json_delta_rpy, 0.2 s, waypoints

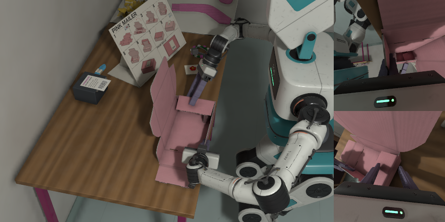R 436 -96 77, 39 39 -83, 16 -92 -36, 69. L 369 115 41, -15 -89 -43, 99 -16 0, 3. Base. Camera 438 1168 1247, 6 -71 -70, -100 -8 0

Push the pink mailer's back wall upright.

{"right": {"position": {"x": -22.5, "y": 4.6, "z": -20.1}, "rotation": {"roll": -4.5, "pitch": 8.3, "yaw": -10.9}, "grip": 0.44}, "left": {"position": {"x": 0.8, "y": -0.9, "z": -6.2}, "rotation": {"roll": -0.6, "pitch": 0.0, "yaw": 1.3}, "grip": 0.00}, "base": {"forward": 0.1, "left": -0.1, "turn_left": 0.0}}
